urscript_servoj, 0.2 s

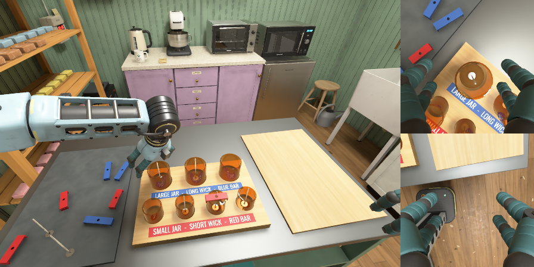R joints 80 118 -51 140 -69 94 -61, 283 -381 233, 21 -1 -98, -4 -100 0, 76, tips 19 -46 131, 19 46 131, -19 46 131, -19 -47 131. L joints 111 24 -113 96 -96 85 25, 534 131 135, 30 31 -90, 71 -70 0, 89, tips 19 53 131, 19 -53 131, -19 -53 131, -19 53 131. Torso joints 714. Base. Camera 138 -5 546, 78 -3 -62, -4 -100 0
servoj([1.3948, 2.0597, -0.8933, 2.4454, -1.2098, 1.6474, -1.0724]) # right
rq_move(81) # right
set_thumb([0.019, -0.046, 0.131]) # right
set_index([0.019, 0.046, 0.131]) # right
set_middle([-0.019, 0.046, 0.131]) # right
set_ring([-0.019, -0.047, 0.131]) # right
servoj([1.9347, 0.4116, -1.9702, 1.6669, -1.6725, 1.4842, 0.4434]) # left
rq_move(51) # left
set_thumb([0.019, 0.053, 0.131]) # left
set_index([0.019, -0.053, 0.131]) # left
set_middle([-0.019, -0.053, 0.131]) # left
set_ring([-0.019, 0.053, 0.131]) # left
set_torso([0.714])
set_base([0.000, 0.000, 0.0000])

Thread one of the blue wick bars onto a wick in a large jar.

rq_move(80) # right
set_thumb([0.018, -0.046, 0.132]) # right
set_index([0.019, 0.047, 0.131]) # right
set_middle([-0.019, 0.047, 0.131]) # right
servoj([1.9066, 0.4681, -2.0089, 1.5574, -1.6765, 1.5007, 0.4755]) # left
